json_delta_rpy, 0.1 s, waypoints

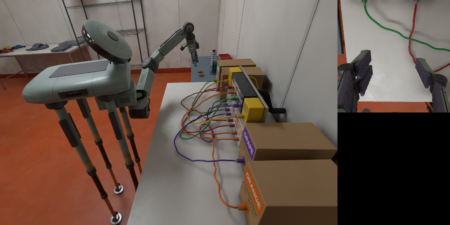R 675 309 249, 19 -5 -98, -28 -96 -1, 70. Base. Camera 302 -917 682, 9 82 -56, 98 -16 -8

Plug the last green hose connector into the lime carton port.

{"done": true}
